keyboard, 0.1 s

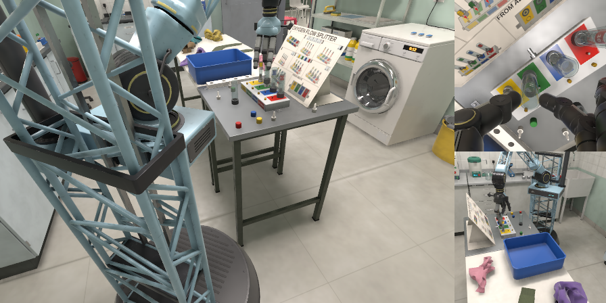R 170 322 1142, 0 100 -1, -37 -1 -93, 24, tips 0 -25 175, 30 102 174, 0 22 177, -30 94 177. Base. Camera 1290, -3 60 80, 100 5 0

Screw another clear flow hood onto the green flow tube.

> f2 s1 x14
